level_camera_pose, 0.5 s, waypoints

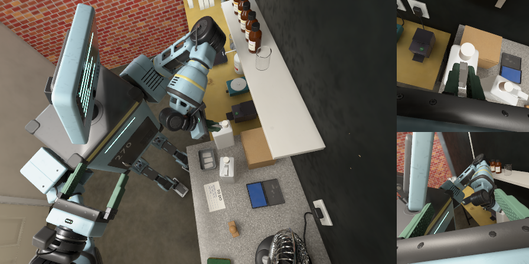R -323 389 98, 25 9 96, 97 5 -25, 110. L -86 698 345, 64 75 15, 22 0 -98, 13. Camera 954, -20 89 42, 97 22 0
R419597275525509596597505475110 L479675336564575515522500402013

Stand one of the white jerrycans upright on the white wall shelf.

L484627353567574502503500400000
